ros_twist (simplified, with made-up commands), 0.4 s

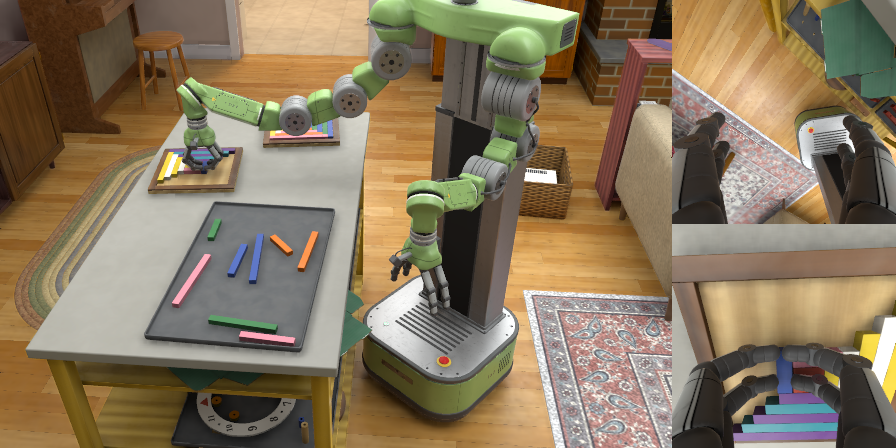R 488 -605 826, 0 1 -100, 72 -70 0, 1, tips 18 -11 128, 18 6 127, -18 14 130, -18 -14 130. L 473 256 833, 0 1 -100, -19 -98 -1, 126, tips 18 74 147, 18 -74 147, -18 -74 147, -18 74 147. Base. Camera 1432 983 1848, -57 -60 -57, -72 70 -2

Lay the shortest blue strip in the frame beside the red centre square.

right_twist: {linear: {x: -0.003, y: -0.003, z: 0.000}, angular: {x: 0.00, y: 0.00, z: 0.00}}
right_gripper: {position: 0.001}
right_thumb: {thumb_x: 0.000, thumb_y: 0.000, thumb_z: 0.000}
right_index: {index_x: 0.000, index_y: 0.000, index_z: 0.000}
right_middle: {middle_x: 0.000, middle_y: 0.000, middle_z: 0.000}
right_ring: {ring_x: 0.000, ring_y: 0.000, ring_z: 0.000}
left_twist: {linear: {x: 0.000, y: 0.000, z: 0.000}, angular: {x: 0.00, y: 0.00, z: 0.00}}
left_gripper: {position: 0.126}
left_thumb: {thumb_x: 0.000, thumb_y: 0.000, thumb_z: 0.000}
left_index: {index_x: 0.000, index_y: 0.000, index_z: 0.000}
left_middle: {middle_x: 0.000, middle_y: 0.000, middle_z: 0.000}
left_ring: {ring_x: 0.000, ring_y: 0.000, ring_z: 0.000}
cmd_vel: {linear: {x: 0.000, y: 0.000}, angular: {z: 0.000}}
